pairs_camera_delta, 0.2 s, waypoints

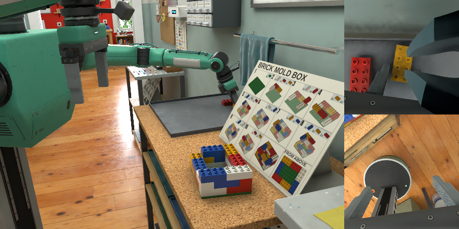R -160 -52 603, 5 94 33, -18 34 -92, 110. L 289 -50 1364, 44 83 34, 10 33 -94, 44. Base. Camera 451, -5 -94 -33

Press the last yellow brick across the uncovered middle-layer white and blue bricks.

R: position x=+0 y=+0 z=+0 | L: position x=+0 y=+2 z=+1 rotation rx=+0.1 ry=+0.0 rz=-0.1
